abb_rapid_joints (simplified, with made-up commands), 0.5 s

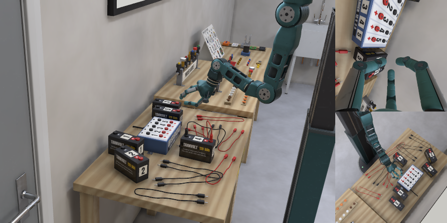R joints 21 0 110 10 -97 -15, 506 -97 208, 83 1 -56, 56 -10 82, 27, tips 0 -22 152, 19 11 152, -19 11 152. Torso joints 843. Base. Camera 99 1633 888, 25 -89 -39, -95 -30 6
MoveAbsJ [21.2,0.4,110.3,9.6,-97.3,-15.3], v10, fine, tool0;
g_MoveTo 26.7;
Set_thumb [0.0,-21.6,152.3];
Set_index [18.7,10.8,152.1];
Set_middle [-18.8,10.9,152.0];
Set_torso [843.3];
Set_base [0.0,0.0,0.0];

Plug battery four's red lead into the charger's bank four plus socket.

MoveAbsJ [31.7,2.5,95.8,26.7,-90.7,7.6], v200, fine, tool0;
Set_thumb [0.0,-21.5,152.2];
Set_index [18.5,11.1,152.0];
Set_middle [-18.9,10.6,152.0];
Set_base [0.1,0.0,0.0];
